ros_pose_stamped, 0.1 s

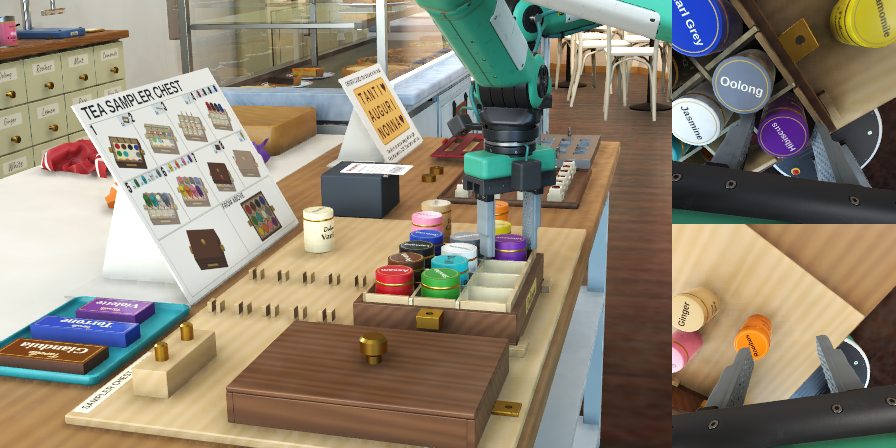R 464 -341 135, 0 1 -100, -70 -71 0, 61. L 428 -77 78, 0 0 -100, -71 -70 0, 55. Base. Camera 231 1196 451, 31 -92 -26, -95 -31 -3
right_pose: {position: {x: 0.4642, y: -0.3412, z: 0.1349}, orientation: {x: -0.925, y: 0.381, z: 0.003, w: 0.002}}
right_gripper: {position: 0.0613}
left_pose: {position: {x: 0.4275, y: -0.0770, z: 0.0779}, orientation: {x: -0.923, y: 0.384, z: -0.001, w: 0.002}}
left_gripper: {position: 0.0551}
base: {forward: 0.0000, left: 0.0000, turn_left: 0.000}

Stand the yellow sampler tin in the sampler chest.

right_pose: {position: {x: 0.4642, y: -0.3293, z: 0.1332}, orientation: {x: -0.925, y: 0.381, z: 0.003, w: 0.002}}
left_pose: {position: {x: 0.4280, y: -0.0759, z: 0.0916}, orientation: {x: -0.924, y: 0.382, z: 0.000, w: 0.002}}
base: {forward: -0.0002, left: 0.0000, turn_left: 0.000}
